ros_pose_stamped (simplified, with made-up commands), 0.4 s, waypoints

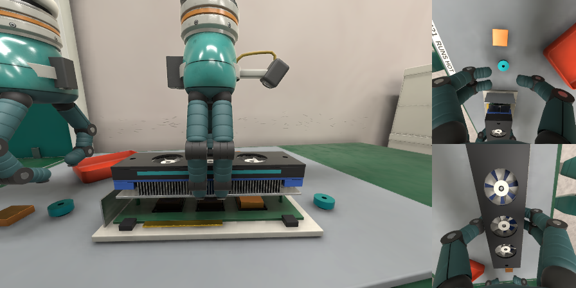R 373 0 66, 1 0 -100, -100 0 -1, 49, tips 0 -33 145, 12 33 147, -12 33 146. L 376 197 66, 1 0 -100, 100 1 1, 37, tips 0 28 129, 12 -26 130, -12 -26 130. Base. Camera 189 -2 142, 98 -2 -20, -2 -100 0
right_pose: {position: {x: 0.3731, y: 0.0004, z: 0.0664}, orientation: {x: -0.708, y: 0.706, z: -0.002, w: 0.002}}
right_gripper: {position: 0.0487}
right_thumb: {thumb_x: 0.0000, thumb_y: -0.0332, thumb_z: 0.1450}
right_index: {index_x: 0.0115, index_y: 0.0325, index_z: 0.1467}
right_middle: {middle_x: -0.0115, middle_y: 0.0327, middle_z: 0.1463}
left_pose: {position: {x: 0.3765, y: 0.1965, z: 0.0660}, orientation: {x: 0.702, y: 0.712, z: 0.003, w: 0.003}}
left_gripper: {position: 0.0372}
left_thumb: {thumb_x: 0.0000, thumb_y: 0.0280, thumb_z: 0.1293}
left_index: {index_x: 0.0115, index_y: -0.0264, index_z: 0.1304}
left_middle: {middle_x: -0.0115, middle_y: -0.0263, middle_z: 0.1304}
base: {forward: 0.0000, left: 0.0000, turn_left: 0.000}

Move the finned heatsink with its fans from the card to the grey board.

right_pose: {position: {x: 0.3756, y: -0.0017, z: 0.1152}, orientation: {x: -0.708, y: 0.706, z: -0.001, w: 0.002}}
right_gripper: {position: 0.0338}
right_thumb: {thumb_x: 0.0000, thumb_y: -0.0171, thumb_z: 0.1411}
right_index: {index_x: 0.0115, index_y: 0.0202, index_z: 0.1445}
right_middle: {middle_x: -0.0115, middle_y: 0.0205, middle_z: 0.1441}
left_pose: {position: {x: 0.3764, y: 0.1966, z: 0.0657}, orientation: {x: 0.702, y: 0.712, z: 0.003, w: 0.003}}
left_gripper: {position: 0.0375}
left_thumb: {thumb_x: 0.0000, thumb_y: 0.0275, thumb_z: 0.1288}
left_index: {index_x: 0.0115, index_y: -0.0263, index_z: 0.1305}
left_middle: {middle_x: -0.0115, middle_y: -0.0262, middle_z: 0.1304}
